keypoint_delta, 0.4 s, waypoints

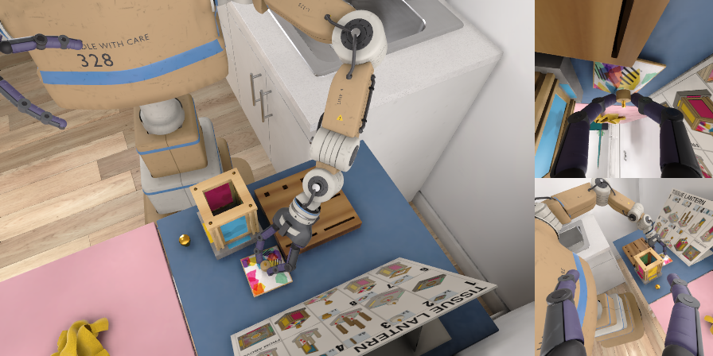R -351 443 462, 82 56 10, -4 23 -97, 126, tips 0 -74 146, 0 74 147. L -35 822 276, -50 74 -44, 66 0 -75, 19, tips 0 18 146, 0 -18 147. Base. Camera 872, -3 85 52, 100 4 0

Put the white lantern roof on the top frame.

R500500500 L500500500488500513512500487t500485494i500522491 B500500500
